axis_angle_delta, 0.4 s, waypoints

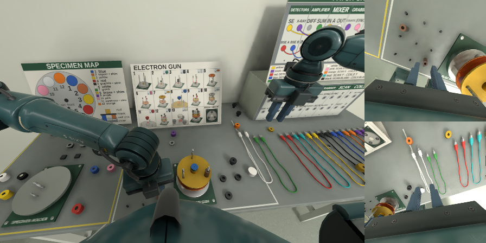R 401 -335 191, 0 0 -100, -14 -99 0, 23. L 260 60 59, 0 0 -100, 20 -98 0, 29. Base. Camera 112 -7 463, 73 -6 -68, -9 -100 0

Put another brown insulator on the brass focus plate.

right position: 0.0 0.0 0.0
left position: 0.1 0.0 -2.8; rotation: -0.13 -0.80 -0.58 0.1
